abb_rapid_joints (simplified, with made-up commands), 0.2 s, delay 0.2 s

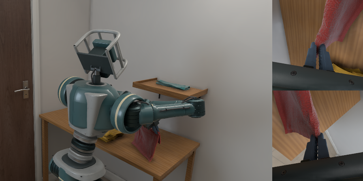R joints 98 38 -107 134 -123 88 23, 402 -138 189, 51 -12 -85, 83 -20 52, 4. L joints 77 33 -85 121 49 -85 -16, 455 58 185, 52 -12 -85, -82 21 -53, 7. Torso joints 409. Base. Camera -679 -835 754, 75 62 -24, 65 -76 8
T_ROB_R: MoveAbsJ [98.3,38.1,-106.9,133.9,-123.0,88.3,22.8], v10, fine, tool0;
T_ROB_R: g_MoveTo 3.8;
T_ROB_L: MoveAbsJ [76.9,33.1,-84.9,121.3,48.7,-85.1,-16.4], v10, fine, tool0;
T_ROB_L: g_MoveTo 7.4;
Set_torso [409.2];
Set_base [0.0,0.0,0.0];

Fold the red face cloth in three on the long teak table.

T_ROB_R: MoveAbsJ [101.1,40.8,-107.6,133.1,-128.6,82.2,11.6], v150, fine, tool0;
T_ROB_R: g_MoveTo 0.0;
T_ROB_L: MoveAbsJ [77.8,31.5,-84.5,125.0,43.1,-93.7,-4.3], v80, fine, tool0;
T_ROB_L: g_MoveTo 4.4;
Set_base [-0.1,0.0,0.0];
